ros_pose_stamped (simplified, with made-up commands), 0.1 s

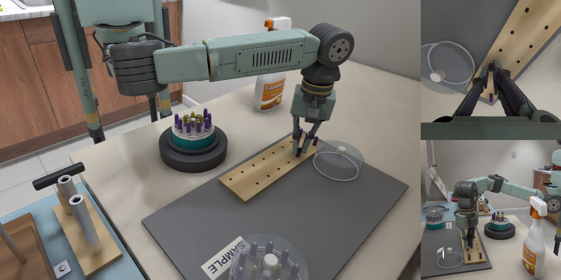R 672 332 52, 0 1 -100, -67 -74 0, 9. Base. Camera 1065 -94 456, -73 34 -60, 40 92 2
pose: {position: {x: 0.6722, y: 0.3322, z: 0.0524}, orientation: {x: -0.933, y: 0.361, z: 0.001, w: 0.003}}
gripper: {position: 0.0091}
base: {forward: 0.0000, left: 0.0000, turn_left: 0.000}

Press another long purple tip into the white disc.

pose: {position: {x: 0.6717, y: 0.3322, z: 0.0625}, orientation: {x: -0.933, y: 0.361, z: 0.001, w: 0.002}}
gripper: {position: 0.0003}
base: {forward: 0.0001, left: 0.0000, turn_left: 0.000}
